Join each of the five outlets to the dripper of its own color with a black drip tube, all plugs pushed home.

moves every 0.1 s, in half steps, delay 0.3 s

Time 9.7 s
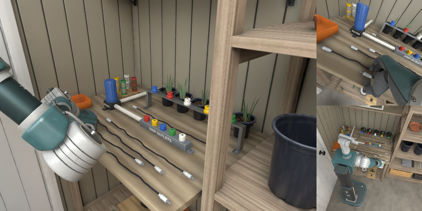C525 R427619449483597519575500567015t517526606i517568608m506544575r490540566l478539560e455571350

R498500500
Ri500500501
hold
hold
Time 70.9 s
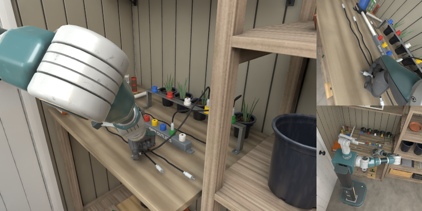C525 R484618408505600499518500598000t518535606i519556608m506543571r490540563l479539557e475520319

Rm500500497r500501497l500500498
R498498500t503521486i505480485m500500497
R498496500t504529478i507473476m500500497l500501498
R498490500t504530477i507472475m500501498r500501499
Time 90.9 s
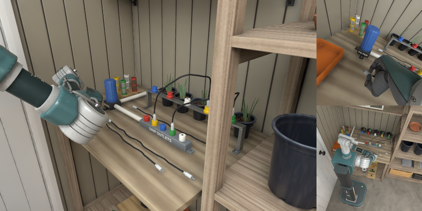C525 R427606480485597518577500564000t518538605i519557608m507545563r490543556l478542551e452568382

R475368470470492474500e525378591
R480380473472492474500e534334586
R486394476474494476500e531306570
R494404475474494476500e520300549
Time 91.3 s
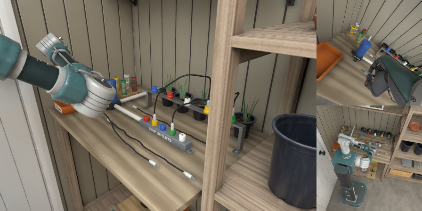C525 R423579475499600502574500567000t518539605i518558608m507545562r490543556l478542551e456554396

R512402472469490470500
R536404472464488463500e491318509
R570426479463486461500t504526480i508469471e491324483
R599456486465484461500e488340465
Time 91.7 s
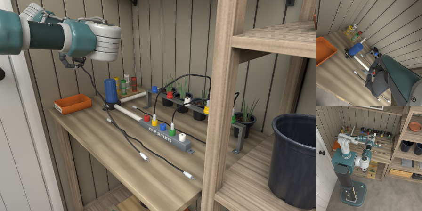C525 R422556469517597484571499570000t518539605i518558608m507545562r490543556l478542551e462518411

R618490491470484464500e486374460
R627512498475486468500e494424464
R628532502480486473500e514482472
R624542505484486476500e531524477
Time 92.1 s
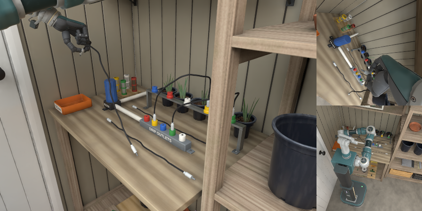C525 R436541463543583465563500577000t518539605i518558608m507545562r490543556l478542551e460484409

R622550505486486478500
R621554507488486478500e537552480
R617554508488486478500e547582474
R617554508490488477500t503526481i508469470e551600466
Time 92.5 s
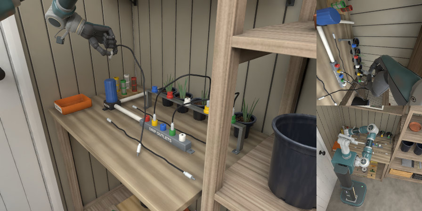C525 R463545463562566458556501583000t518539605i518558608m507545562r490543556l478542551e462476403

R620556505490488477500e538588472
R620556503490488475500e522560482
R618556504490488475500e514554488
R614558502492488477500e517576481
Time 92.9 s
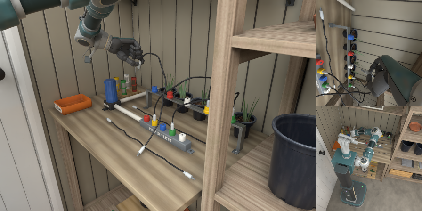C525 R489555464575551458548501587000t518539605i518558608m507545562r490543556l478542551e470490397

R614564494493492479500
R609566485493494479500e508586485
R575556488496496485500e502574488
R539546492497498492500e499560492
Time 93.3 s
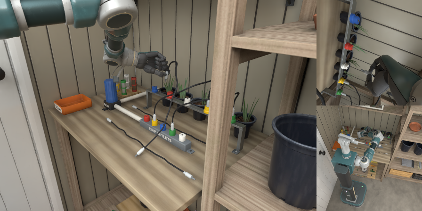C525 R515566465585535461542500591000t518539605i518558608m507545562r490543556l478542551e474502394

R512526498499498496500e496532501
hold
R496502501
hold
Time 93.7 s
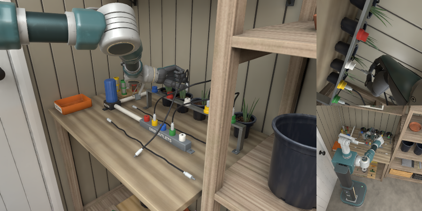C525 R532576462589524461540500592000t518539605i518558608m507545562r490543556l478542551e475516391

hold
hold
R496510499500500502500
R493520497501500504500
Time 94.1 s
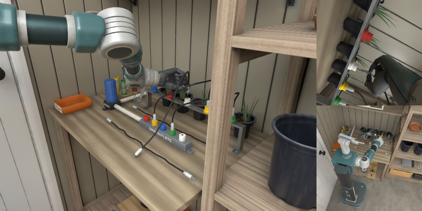C525 R533578462589523462539500592000t518539605i518558608m507545562r490543556l478542551e475517391

R495520497
R498512498
R500506500
R502504502
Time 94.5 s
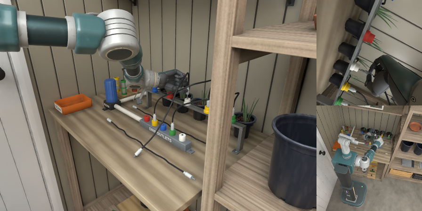C525 R532580462589525462539501592000t518539606i518558608m507545562r490543556l478542551e475518391

R502504500
R502504500t504525481i509468469
R498506498
R494508499
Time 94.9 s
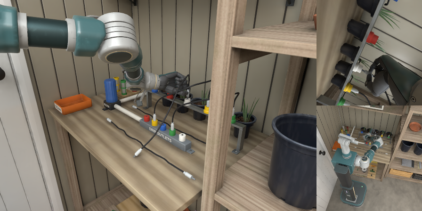C525 R533582462589525462539501592000t518539605i518558608m507545562r490543556l478542551e474520391

hold
hold
hold
R495512497
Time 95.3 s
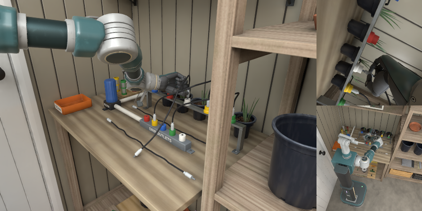C525 R533583462589525462539500592000t517539605i518558608m507545562r490543556l478542551e474520392

R495520495
R493526495
R495528495
R493534493498500502500e495530497
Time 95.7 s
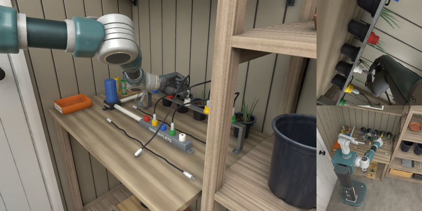C525 R533583462589525462539500592000t517539605i518559608m507545562r490543556l478542551e474521392

R493538491t507526478i508467474e496534490
R494540489
R494540489
R494536489
